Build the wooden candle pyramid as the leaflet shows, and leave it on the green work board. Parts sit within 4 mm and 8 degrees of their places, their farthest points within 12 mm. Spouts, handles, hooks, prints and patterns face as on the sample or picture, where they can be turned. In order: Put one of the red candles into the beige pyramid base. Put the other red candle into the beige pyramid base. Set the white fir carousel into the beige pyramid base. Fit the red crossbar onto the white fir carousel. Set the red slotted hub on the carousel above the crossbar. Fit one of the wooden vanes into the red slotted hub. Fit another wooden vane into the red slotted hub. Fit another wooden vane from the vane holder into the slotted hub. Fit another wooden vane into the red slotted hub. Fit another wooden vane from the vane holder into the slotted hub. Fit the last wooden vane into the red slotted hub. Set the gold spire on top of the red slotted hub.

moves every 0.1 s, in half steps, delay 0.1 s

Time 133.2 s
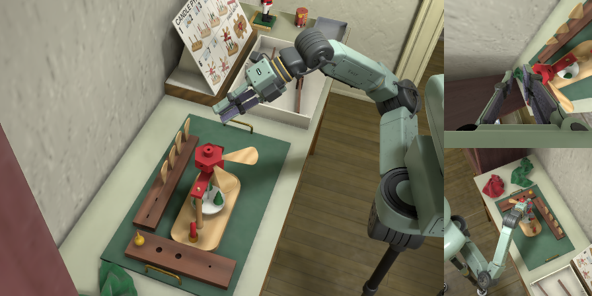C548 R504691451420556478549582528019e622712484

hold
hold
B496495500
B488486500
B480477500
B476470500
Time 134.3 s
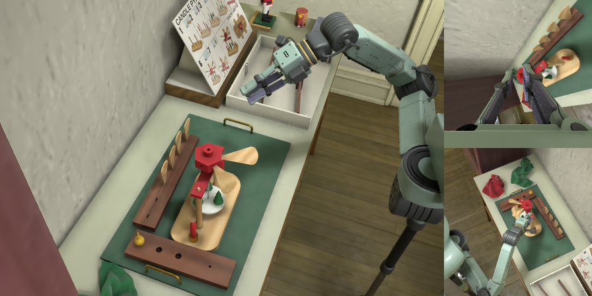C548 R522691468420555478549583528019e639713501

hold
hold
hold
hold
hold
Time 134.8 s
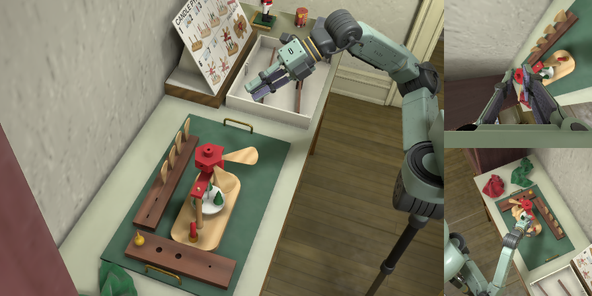C548 R523691470420555478549582529019e641713503

hold
E503500
E521500
E551500
E579500
E592500
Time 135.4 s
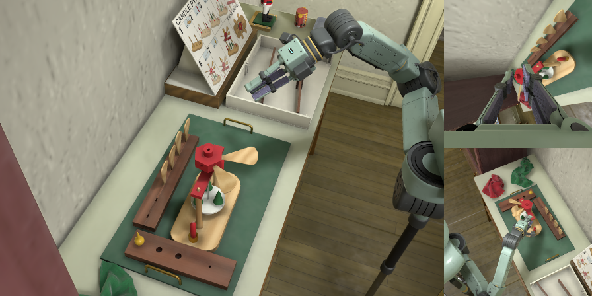C548 R523691470420555478549582529019e641713504

E583500
E555500
hold
hold
hold
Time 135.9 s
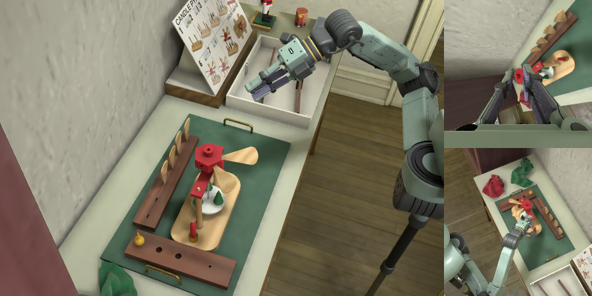C548 R523691470420555478549582529019e641713504

hold
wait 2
R492508500497502497500
R482516501495504491500
R465530500491506482500
R450542500487510477500
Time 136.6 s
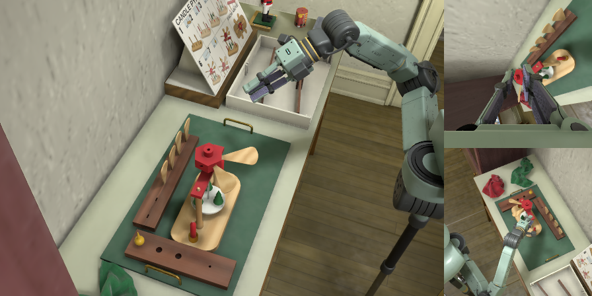C548 R522693470421557478552581526019e640712504

R440552503484512473500
R434558502483512471500
R430562501483512471500
R427564500483512471500
R429562500483514471500
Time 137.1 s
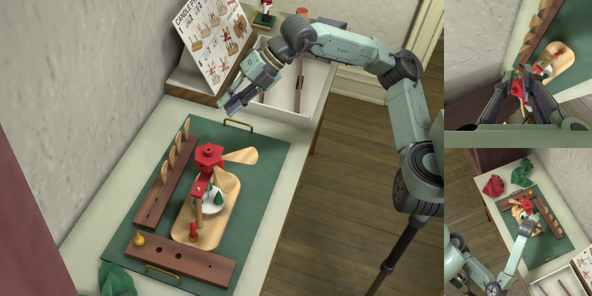C548 R505707471436572475573568509019e623704504

R427566500483514471500
R429564500483512471500
R429566500483512471500
R434562496484514473500
R438562495483514471500
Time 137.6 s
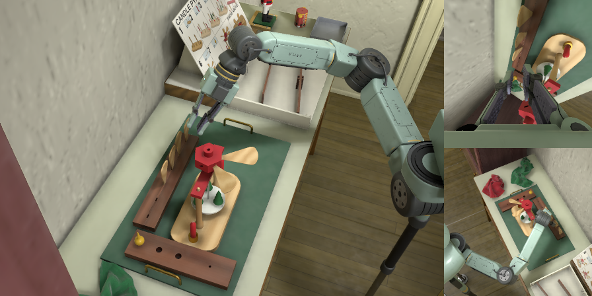C548 R486725471454583469589545490019e599702501

R444560493483512471500
R452556491483512471500
R460548491484512473500
R468542489485512475500
R479532492491508482500
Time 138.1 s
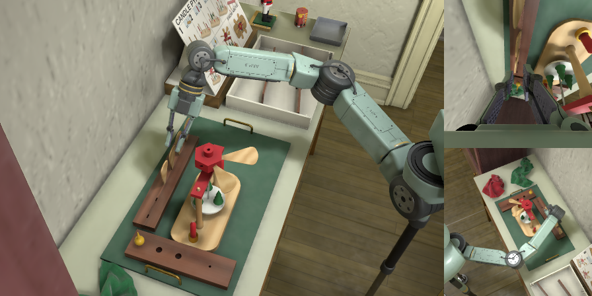C548 R471740469474587459595517475019e576706492

R490520493495506489500
hold
hold
hold
hold
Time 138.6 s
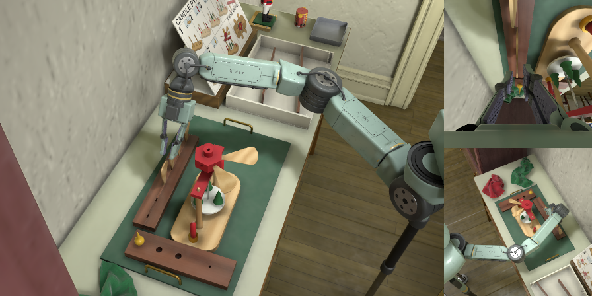C548 R468745467480587455595506469019e569708489

hold
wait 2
R493506496499500496500
R487514491498500494500
R485524485498500492500
R484532482498502492500
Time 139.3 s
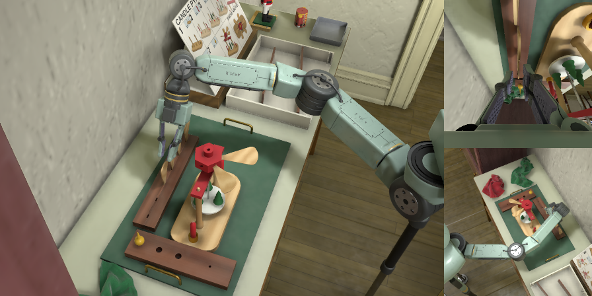C548 R466747466483587454595503469019e567709487

R486536479
R493536481
R496526487
R498516492
R499506496
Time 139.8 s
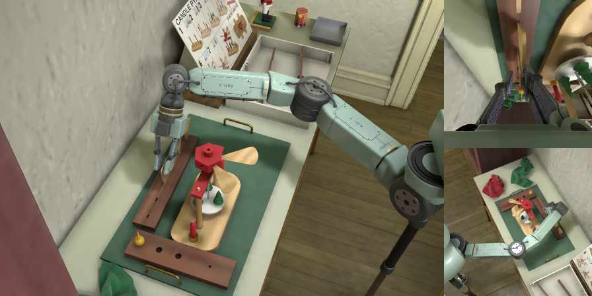C548 R464756461485587454595500469019e563713484

hold
hold
R500500500500500500481
hold
hold
hold
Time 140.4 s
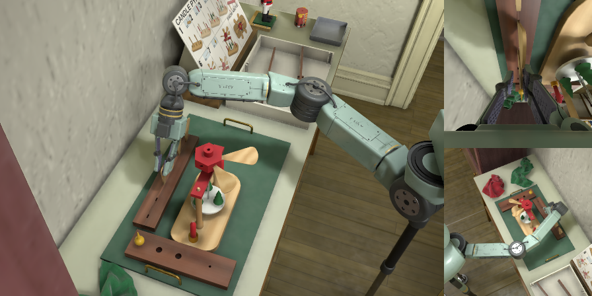C548 R464756461485587454595500469015e563713484

hold
hold
hold
hold
hold
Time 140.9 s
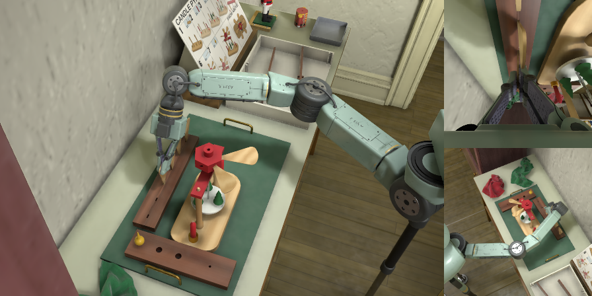C548 R464756461485587454595500469002e563713484

hold
hold
hold
R500494500
R500486500
R500472500
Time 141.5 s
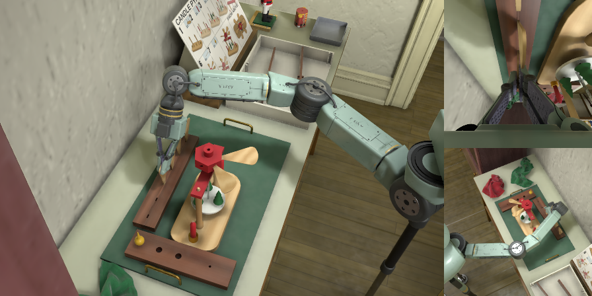C548 R464756461485587454595500469002e563713484

R502460499501498502500
R510450499500494508500
R519444501498488513500
R530444502497482520500
R536448502497478526500
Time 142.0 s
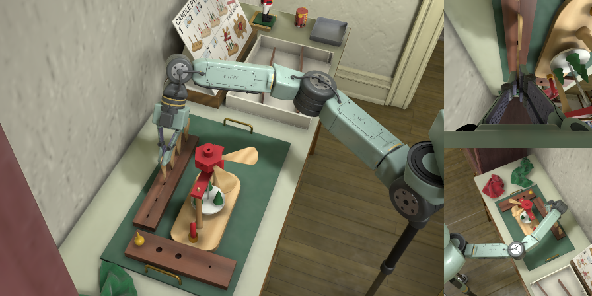C548 R467743461481586452596507475002e568708488

R539452505498476528500
R538458508498474528500e549518532
R536462508498476528500
R538464510497476526500
R539466512497474526500
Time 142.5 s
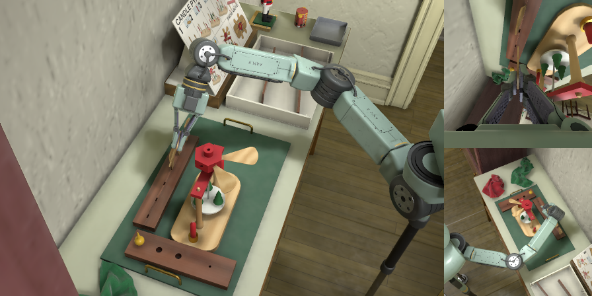C548 R476732462471579446595530494002e580710495

R537472512498474528500
R535474513498476528500
R535474513499476527500
R535478515499476527500
R534484515499476525500
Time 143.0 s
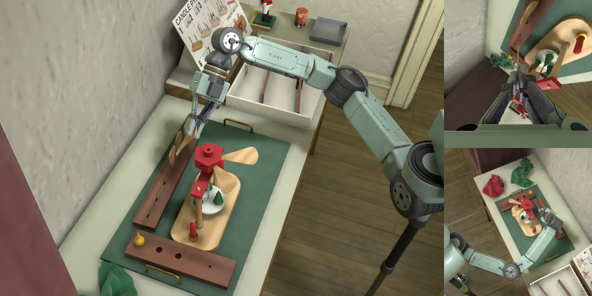C548 R486723466465570438583554514002e591716501

R532484516499474525500
R531486514499474527500
R531488512499476527500
R531490512499474527500
R531492512499474525500
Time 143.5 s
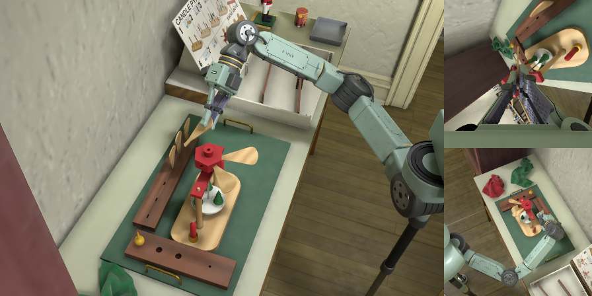C548 R495719470464561430561573531002e597724503

R528494511499474525500
R528496511499474527500
R525498507499474527500
R524498505499474527500
R522498504499474525500
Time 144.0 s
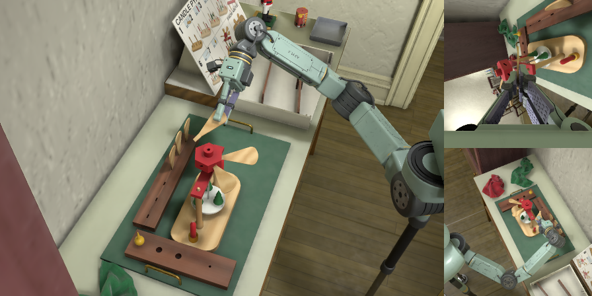C548 R504718473468551420528586543002e599733503

R521500502501474525500
R521502500501474525500
R520502496499474525500
R517502493499474525500
R516504491501474525500
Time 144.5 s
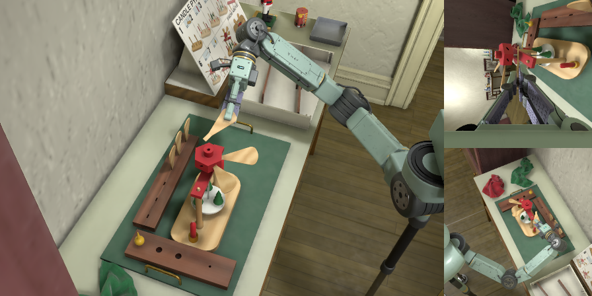C548 R509718473476544414499589546002e597737502

R516504489501474525500e491506496
R513504488499474525500e496498499
R511502487500476523500e494494500
R507502490501482516500e496496499
R504502493501490510500e498496501
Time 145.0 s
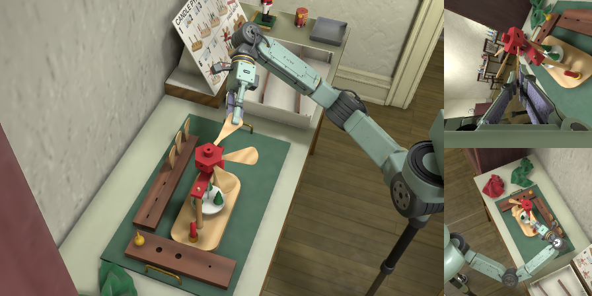C548 R513719470488540409466584542002e595739501

R501500498499496504500
hold
R500500500
hold
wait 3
R498498501501498498500
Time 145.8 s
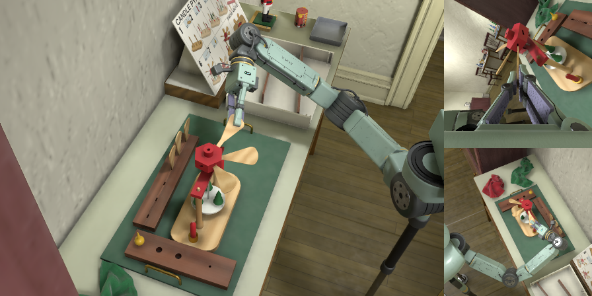C548 R513719469490539409462583540002e595738501

R496496499500498494500
R495496497500496492500e492480500
R494496495500496492500
R493498496500498494500e494478502
R494500493e503482503
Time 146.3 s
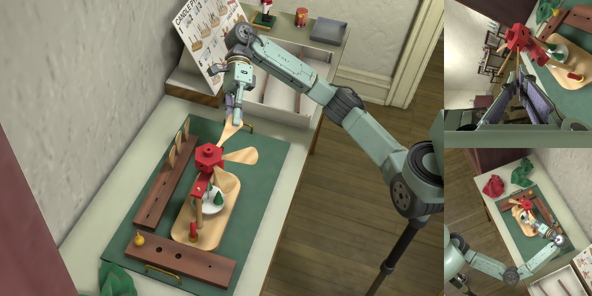C548 R512718469495540408466585539002e592734501

R496500493
R496502493
R494504493
R496504493
R496506493
